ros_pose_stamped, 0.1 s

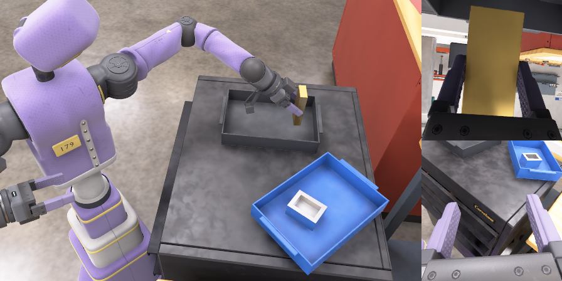R 263 -84 240, 11 98 -18, 96 -5 29, 68. L 301 564 116, 51 56 -65, -74 67 -1, 50. Camera 773 -110 856, -52 40 -75, 61 79 0
right_pose: {position: {x: 0.2630, y: -0.0836, z: 0.2396}, orientation: {x: -0.489, y: -0.592, z: -0.535, w: 0.353}}
right_gripper: {position: 0.0680}
left_pose: {position: {x: 0.3008, y: 0.5643, z: 0.1164}, orientation: {x: -0.371, y: 0.828, z: 0.167, w: 0.386}}
left_gripper: {position: 0.0499}

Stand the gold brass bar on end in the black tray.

right_pose: {position: {x: 0.2630, y: -0.0837, z: 0.2396}, orientation: {x: -0.489, y: -0.591, z: -0.535, w: 0.354}}
left_pose: {position: {x: 0.3003, y: 0.5641, z: 0.1184}, orientation: {x: -0.371, y: 0.827, z: 0.168, w: 0.388}}
left_gripper: {position: 0.0380}
